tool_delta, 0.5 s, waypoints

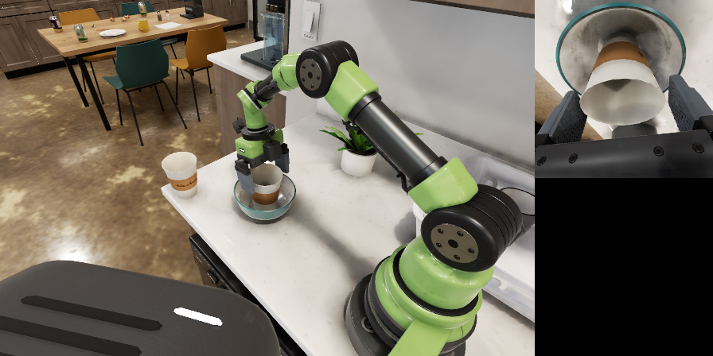R -4 427 504, 13 98 -15, 74 0 67, 94. Camera 531, 0 65 76, 100 0 0

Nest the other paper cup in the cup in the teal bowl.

R513485452500513498500
